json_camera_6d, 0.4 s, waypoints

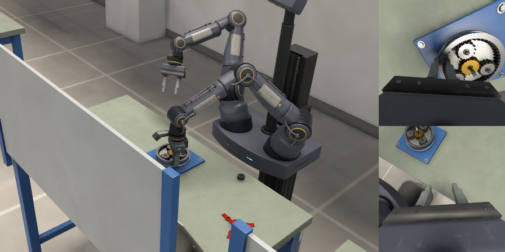R -91 -163 2187, -18 98 -4, -97 -17 16, 48. L -57 151 1954, -5 84 54, -24 -53 81, 14. Base. Camera 1208, 5 -84 -53
{"right": {"position": [-0.091, -0.163, 2.187], "rotation": [-0.153, -0.070, -0.986, -0.972, -0.168, 0.163], "gripper": 0.048}, "left": {"position": [-0.057, 0.151, 1.954], "rotation": [-0.969, 0.088, -0.231, -0.242, -0.532, 0.812], "gripper": 0.014}, "base": [0.000, 0.000, 0.000]}

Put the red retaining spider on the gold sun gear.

{"right": {"position": [-0.091, -0.163, 2.187], "rotation": [-0.153, -0.070, -0.986, -0.972, -0.169, 0.162], "gripper": 0.048}, "left": {"position": [-0.057, 0.151, 1.954], "rotation": [-0.969, 0.090, -0.229, -0.241, -0.534, 0.810], "gripper": 0.024}, "base": [0.000, 0.000, -0.001]}
